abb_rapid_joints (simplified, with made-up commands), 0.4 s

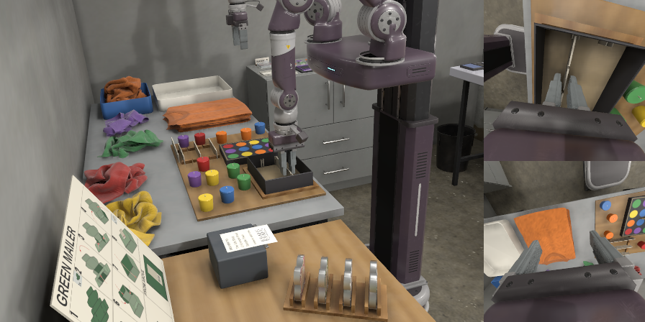R joints 50 24 -1 117 0 40 -51, 289 -466 319, 0 0 -100, -1 100 0, 94. L joints -9 30 67 82 15 1 -96, 330 145 40, 0 0 -100, 100 0 0, 16. Torso joints 826. Base. Camera 746 1337 634, -21 -89 -40, -96 26 -8
T_ROB_R: MoveAbsJ [50.4,23.8,-1.3,117.4,0.0,40.2,-50.7], v10, fine, tool0;
T_ROB_R: g_MoveTo 94.0;
T_ROB_L: MoveAbsJ [-8.8,30.0,66.6,82.3,14.7,1.1,-95.8], v10, fine, tool0;
T_ROB_L: g_MoveTo 16.4;
Set_torso [825.8];
Set_base [0.0,0.0,0.0];

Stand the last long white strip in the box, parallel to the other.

T_ROB_R: MoveAbsJ [38.6,28.9,0.8,114.4,-0.1,35.6,-50.6], v300, fine, tool0;
T_ROB_R: g_MoveTo 19.3;
T_ROB_L: MoveAbsJ [-3.7,24.5,54.7,99.4,11.2,1.2,-91.4], v200, fine, tool0;
